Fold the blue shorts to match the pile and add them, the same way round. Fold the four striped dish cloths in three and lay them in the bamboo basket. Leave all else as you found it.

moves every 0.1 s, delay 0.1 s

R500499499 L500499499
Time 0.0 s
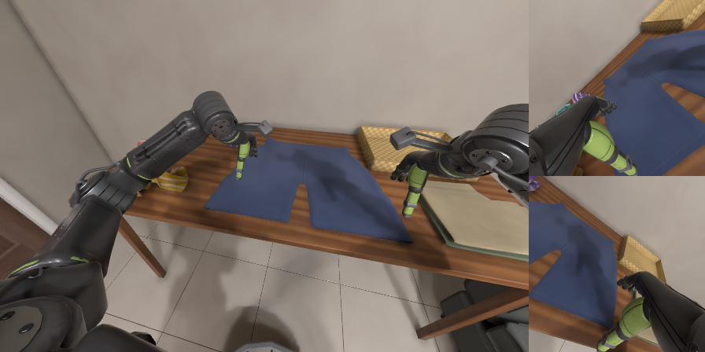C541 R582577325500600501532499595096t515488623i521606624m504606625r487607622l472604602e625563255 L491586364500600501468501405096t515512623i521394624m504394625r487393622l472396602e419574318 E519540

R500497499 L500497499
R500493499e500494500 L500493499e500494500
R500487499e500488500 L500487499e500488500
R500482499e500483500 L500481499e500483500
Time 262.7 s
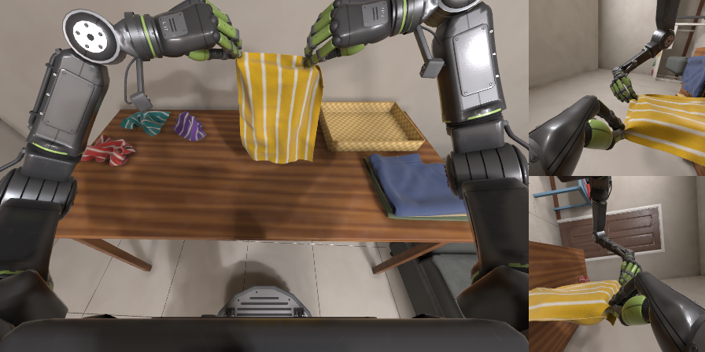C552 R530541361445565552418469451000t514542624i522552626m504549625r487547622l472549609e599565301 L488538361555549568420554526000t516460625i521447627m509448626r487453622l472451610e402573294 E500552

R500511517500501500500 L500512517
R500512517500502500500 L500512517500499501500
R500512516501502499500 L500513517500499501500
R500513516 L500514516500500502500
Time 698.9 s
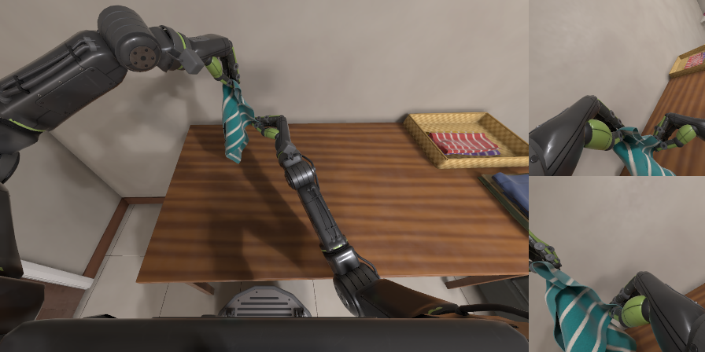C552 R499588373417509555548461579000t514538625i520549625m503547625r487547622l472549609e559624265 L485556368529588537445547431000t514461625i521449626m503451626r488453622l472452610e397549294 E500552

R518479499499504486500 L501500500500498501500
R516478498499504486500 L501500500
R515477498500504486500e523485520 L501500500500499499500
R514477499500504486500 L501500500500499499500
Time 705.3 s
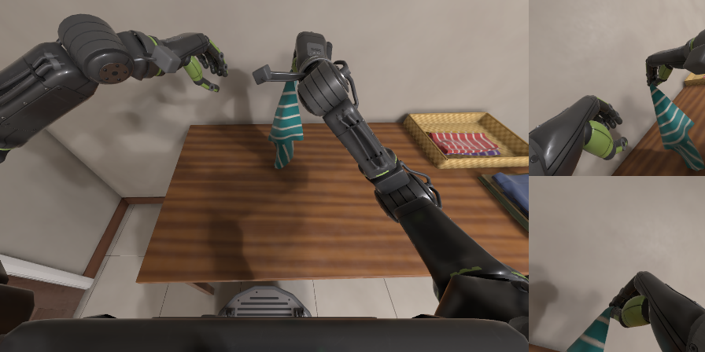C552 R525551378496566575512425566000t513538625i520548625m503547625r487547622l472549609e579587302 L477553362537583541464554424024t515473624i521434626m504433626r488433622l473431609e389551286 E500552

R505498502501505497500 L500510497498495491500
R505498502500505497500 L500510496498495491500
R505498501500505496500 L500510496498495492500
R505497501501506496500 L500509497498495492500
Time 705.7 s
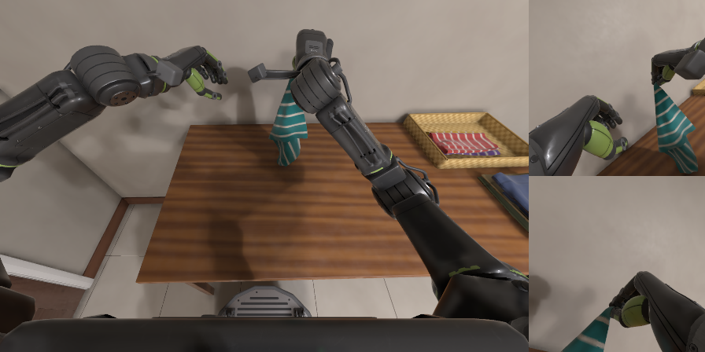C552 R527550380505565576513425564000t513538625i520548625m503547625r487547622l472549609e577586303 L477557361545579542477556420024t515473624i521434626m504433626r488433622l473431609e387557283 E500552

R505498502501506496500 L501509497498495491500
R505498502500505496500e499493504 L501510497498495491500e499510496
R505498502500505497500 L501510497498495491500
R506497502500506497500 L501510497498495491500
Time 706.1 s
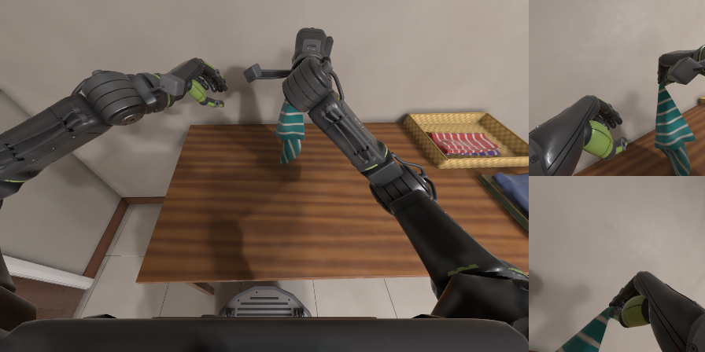C552 R529550381515564575513423563000t513538625i520548625m503547625r487547622l472549609e576583305 L477561360552574543490555417024t515473624i521434626m504433626r488433622l473431609e386562281 E500552

R504498502500505496500 L501510497498495491500
R504498502501505496500 L501510497498494491500
R505498502501505496500 L501510497498495492500
R505498502500505496500 L501509497498495492500
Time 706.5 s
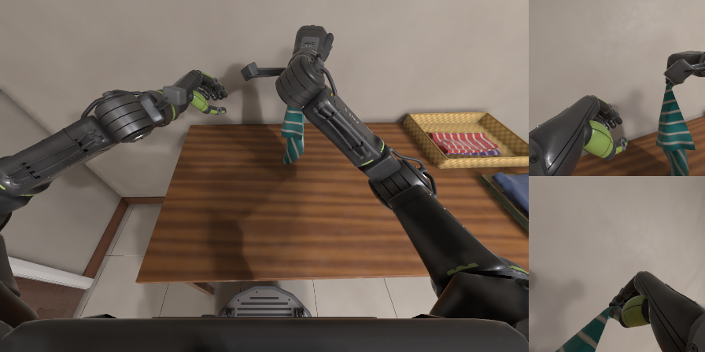C552 R531549382524563574514422561000t513538625i520548625m503547625r487547622l472549609e574581306 L477566359558567545505553415024t515473624i521434626m504433626r488433622l473431609e386568279 E500552

R505499502500505497500 L501510498498495491500
R505499502501506497500 L502510498498495491500
R506498502501506496500 L502510497498495491500
R505498502500505496500 L502510497499495491500
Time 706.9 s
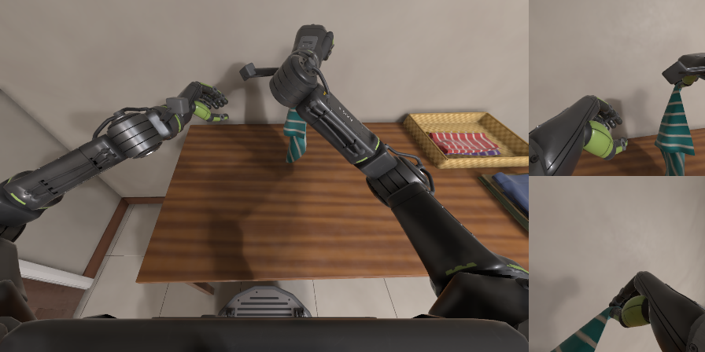C552 R533549384534561572515421560000t513538625i520548625m503547625r487547622l472549609e573580307 L477570359563561548518549415024t515473624i521434626m504433626r488433622l473431609e387574278 E500552

R505498502500505497500 L503511498498495491500
R505498501501505497500 L504510498498495491500
R505499502501505496500 L505510498498494492500
R505499502500505496500 L506510497498494492500
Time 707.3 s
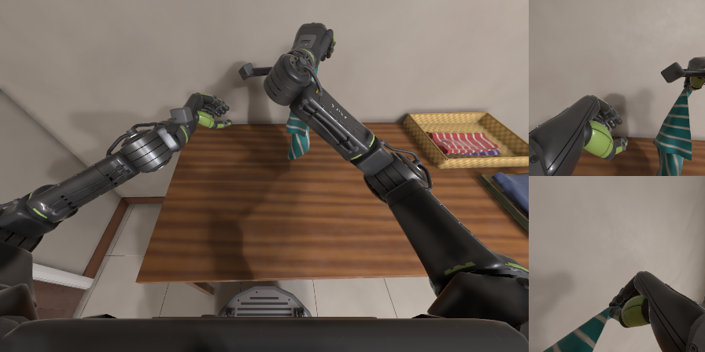C552 R535548385542559569516420558000t513538625i520548625m503547625r487547622l472549609e571578308 L478575358568553551530543415024t515473624i521434626m504433626r488433622l473431609e389582276 E500552

R506498502500506496500 L506511497498495491500e509516498
R505498502500506496500 L506511497498495491500
R505499502501505496500 L506511498498495491500
R505499502501505497500 L506510497498495491500
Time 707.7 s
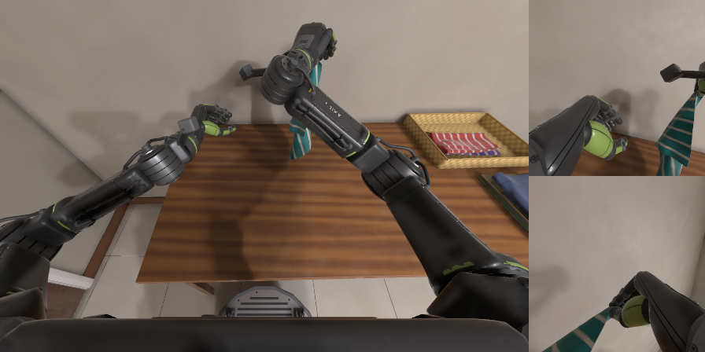C552 R537548386551556565516419557000t513538625i520548625m503547625r487547622l472549609e569577309 L480580358570546555542536417024t515473624i521434626m504433626r488433622l473431609e393590275 E500552

R506498502500505497500 L507510497499495491500
R505498502500505496500 L508510497499495492500
R505499502501505496500 L508511498498495492500
R505499502501505497500 L508511498498495491500
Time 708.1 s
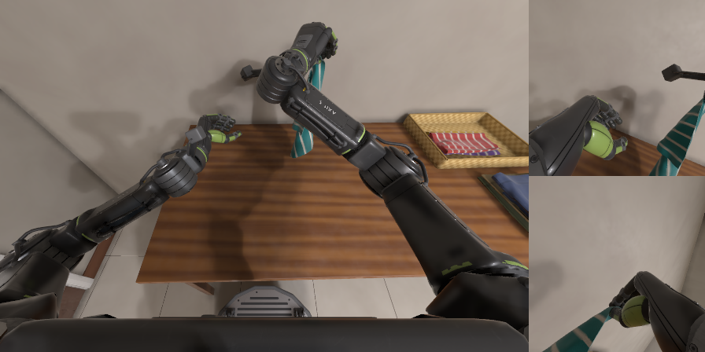C552 R539548387559552561515418555000t513538625i520548625m503547625r487547622l472549609e568575309 L483584357571538559553527419024t515473624i521434626m504433626r488433622l473431609e399598273 E500552

R505499502500505497500 L508510497498495491500
R505499501500506496500 L509510497498495491500e516516496
R505499501500506496500 L508510498498495491500e516515496
R504498502501505497500 L508510498498495492500e516515496
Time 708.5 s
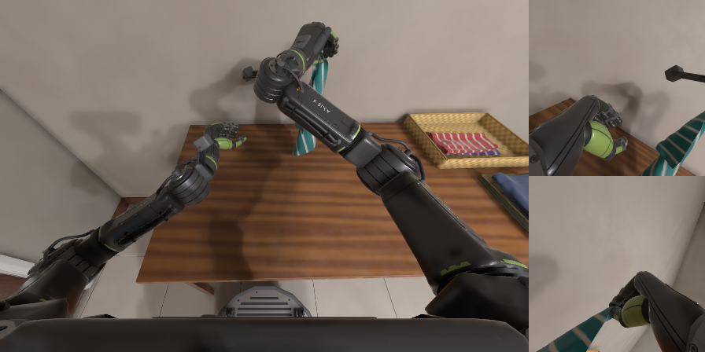C552 R541548389567549557515417554000t513538625i520548625m503547625r487547622l472549609e566574310 L486589357571530564561517423024t515473624i521434626m504433626r488433622l473431609e406606271 E500552

R503499501501503498500 L506507498499496495500
R503499500500502498500 L504504498499498497500
L503501499500499498500
hold
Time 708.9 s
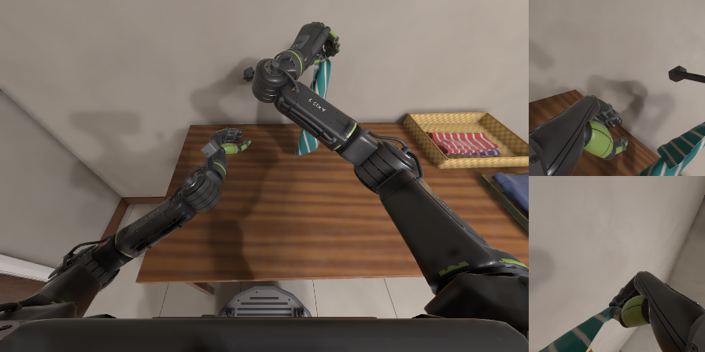C552 R543548389571546553515416552000t514538625i520548625m503547625r487547622l472549609e565573310 L488592357570525567567510426024t515473624i521434626m504433626r488433622l473431609e411611270 E500552

R500499499
hold
hold
hold
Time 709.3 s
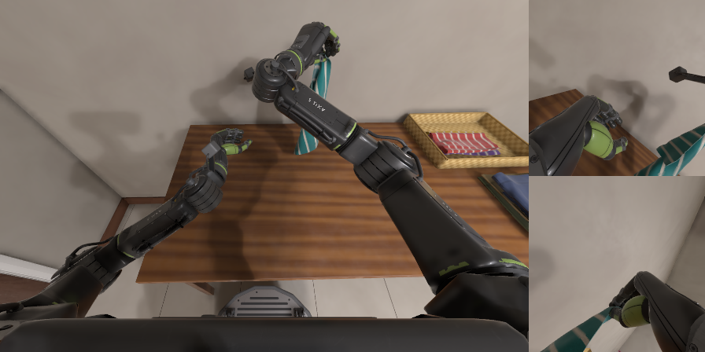C552 R543548390572546553515416552000t514538625i520548625m503547625r487547622l472549609e565573310 L488592357570524567567509427024t515473624i521434626m504433626r488433622l473431609e411611269 E500552

hold
hold
hold
hold
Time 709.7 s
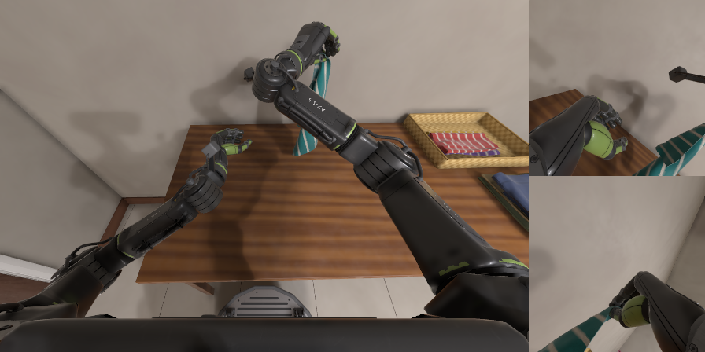C552 R543548390572546553515416552000t514538625i520548625m503547625r487547622l472549609e565573310 L488592357570524567567509427024t515473624i521434626m504433626r488433622l473431609e411611269 E500552

hold
hold
hold
hold
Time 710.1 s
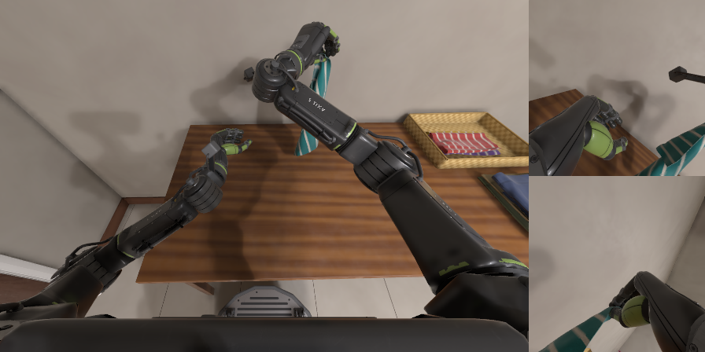C552 R543548390572546553515416552000t514538625i520548625m503547625r487547622l472549609e565573310 L488592357570525567567509427024t515473624i521434626m504433626r488433622l473431609e411611269 E500552

hold
hold
hold
hold
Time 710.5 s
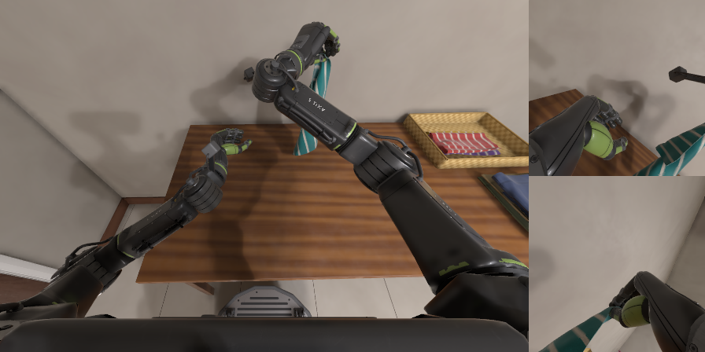C552 R543548390572546553515416552000t514538625i520548625m503547625r487547622l472549609e565573310 L488592357570525567567509427024t515473624i521434626m504433626r488433622l473431609e411611269 E500552

hold
hold
hold
hold
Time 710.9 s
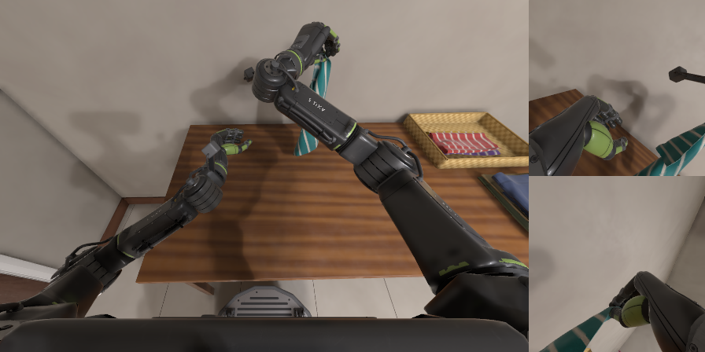C552 R543548390572546553515416552000t514538625i520548625m503547625r487547622l472549609e565573310 L488592357570525567567509427024t515473624i521434626m504433626r488433622l473431609e411611269 E500552

hold
hold
hold
hold
hold
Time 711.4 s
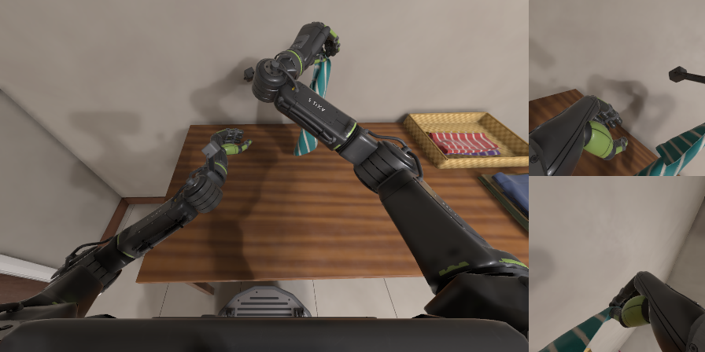C552 R543548390572546553515416552000t514538625i520548625m503547625r487547622l472549609e565573310 L488592357570525567567509427024t515473624i521434626m504433626r488433622l473431609e411611269 E500552

hold
hold
hold
hold
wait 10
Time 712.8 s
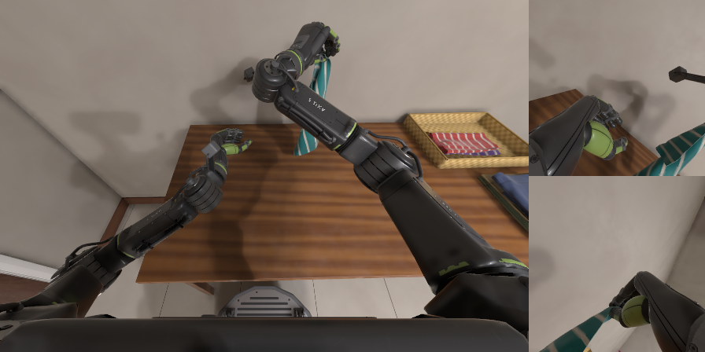C552 R543548390572546553515416552000t514538625i520548625m503547625r487547622l472549609e565573310 L488592357570525567567509427024t515473624i521434626m504433626r488433622l473431609e411611269 E500552

hold
hold
hold
hold
